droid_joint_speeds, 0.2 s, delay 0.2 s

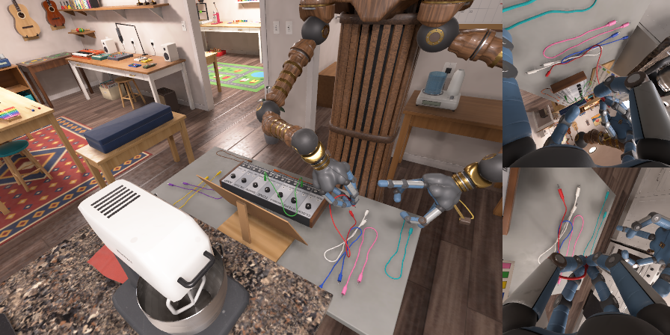R joints 14 50 -64 83 76 -87 -13, 638 171 222, -24 52 -82, 40 82 41, 5, tips 0 -12 178, 13 0 178, 0 12 178, -12 0 178. L joints 90 76 -116 113 112 -37 -145, 571 316 200, 33 -70 -64, 85 51 -12, 43, tips 0 32 163, 146 0 157, 0 -31 163, -146 0 158. Torso joints 430. Base. Camera 1343 326 879, -62 -51 -59, -58 81 -9

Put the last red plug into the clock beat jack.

[0.05, -0.02, -0.01, 0.03, -0.01, -0.02, -0.02, 1.00, 0.005, 0.000, -0.002, 0.000, 0.000, 0.000, 0.005, -0.003, -0.007, 0.006, 0.000, -0.014, -0.56, 0.57, -0.45, 0.23, -0.55, 0.59, 1.65, 0.78, 0.000, 0.000, 0.000, 0.000, 0.000, 0.000, 0.000, 0.000, 0.000, 0.000, 0.000, 0.000, 0.005, 0.000, 0.000, 0.00]
